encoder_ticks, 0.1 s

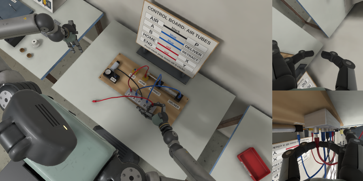R joints 56 62 -121 110 25 7 -40, 436 -114 81, 47 80 -37, -86 50 -1, 6, tips 0 -13 129, 23 77 145, 0 10 131, -23 86 142. L joints 120 85 -126 129 -72 -35 -12, 479 464 245, 50 28 -82, 63 54 56, 17, tips 0 18 129, 23 -103 129, 0 -17 131, -23 -102 129. Torso joints 877. Base. Camera 177 -206 1182, 23 19 -95, 60 -80 -1
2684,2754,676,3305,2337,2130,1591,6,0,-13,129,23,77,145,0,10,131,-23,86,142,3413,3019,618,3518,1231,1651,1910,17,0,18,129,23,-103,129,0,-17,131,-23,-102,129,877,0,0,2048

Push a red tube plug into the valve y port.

2680,2751,676,3299,2339,2131,1592,0,0,1,119,23,78,145,0,-11,116,-23,86,142,3412,3017,618,3517,1232,1652,1910,18,0,19,128,23,-104,129,0,-16,130,-23,-102,130,877,0,0,2048
